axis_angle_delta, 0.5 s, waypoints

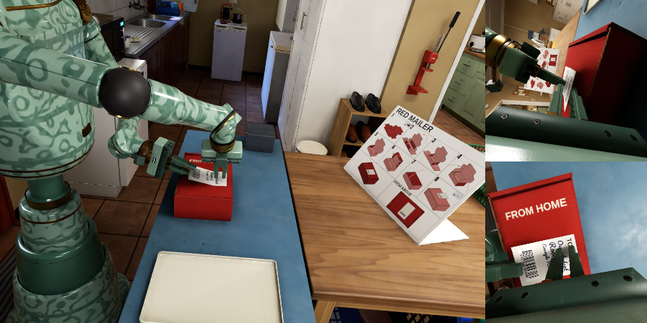R 534 -28 90, 2 30 -95, 100 2 3, 12. L 447 -33 96, 96 -16 -24, -24 0 -97, 13. Base. Camera 522 -878 628, 8 86 -50, 99 -2 12

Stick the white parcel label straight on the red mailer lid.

right position: 0.0 -0.1 -0.6; rotation: -0.79 0.58 -0.21 0.2; gripper: 1.2
left position: -1.6 0.5 0.5; rotation: -0.56 0.82 -0.10 0.1
base: 0.0 0.0 0.0
